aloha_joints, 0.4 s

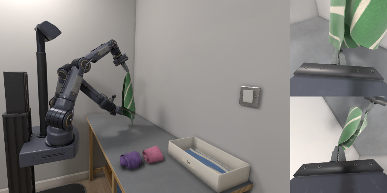R joints -57 43 -35 30 -11 90 146, 549 31 1242, 59 -1 -81, -70 50 -51, 2. L joints 100 -62 133 103 -51 44 119, 497 19 898, 71 50 -50, 58 -82 0, 2. Torso joints 410. Base. Camera 65 -1225 1231, 46 88 -14, 89 -46 4
[1.744, -1.076, 2.322, 1.791, -0.884, 0.770, 2.076, 0.02, -0.990, 0.759, -0.610, 0.524, -0.200, 1.569, 2.549, 0.02, 0.410, 0.000, 0.000, 0.000]

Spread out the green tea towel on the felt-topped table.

[1.628, -0.945, 2.231, 1.924, -0.822, 0.612, 1.935, 0.00, -0.993, 0.715, -0.598, 0.599, -0.213, 1.503, 2.453, 0.00, 0.410, 0.000, 0.000, 0.000]
